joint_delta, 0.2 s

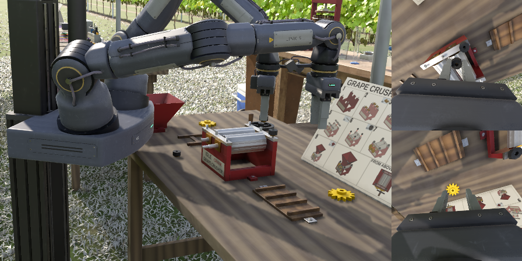R joints -2 75 54 34 -70 94 -170, 661 -63 199, 0 -1 -100, -34 94 -1, 42. L joints -34 48 -25 86 -1 54 17, 515 73 172, 0 0 -100, 0 -100 0, 23. Torso joints 589. Base. Camera 577 -1360 519, -17 95 -27, 98 19 4

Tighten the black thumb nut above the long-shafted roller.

R500500500499500500499500 L500501500499500500500477 B484464551
